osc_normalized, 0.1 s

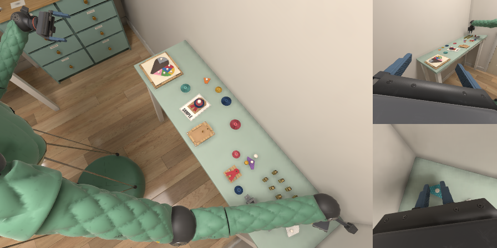R 563 -1077 52, 7 -52 -85, -99 -15 1, 27. L 570 369 268, 49 -87 -7, -83 -43 -37, 110. Base. Camera 288 -581 936, 30 23 -92, 59 -81 -1

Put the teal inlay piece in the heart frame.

[0.002, 0.006, 0.000, 0.000, 0.000, 0.000, 0.52, 0.000, 0.000, 0.000, 0.000, 0.000, 0.000, -1.00, 0.000, 0.000, 0.000]
